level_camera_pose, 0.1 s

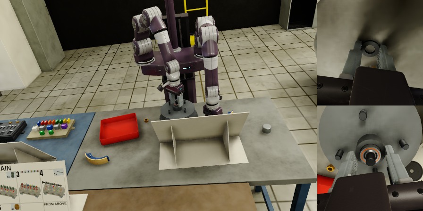R -11 768 1172, 0 100 0, 67 0 -74, 51. L 178 900 1103, 0 100 -1, -68 0 73, 30. Base. Camera 1773, -8 55 83, 99 15 0
R497692543500600500567500426051 L544725526500600499432500573030 B500500500

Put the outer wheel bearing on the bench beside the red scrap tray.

R497692543500600500567500426011 L545725526500600499432500573001
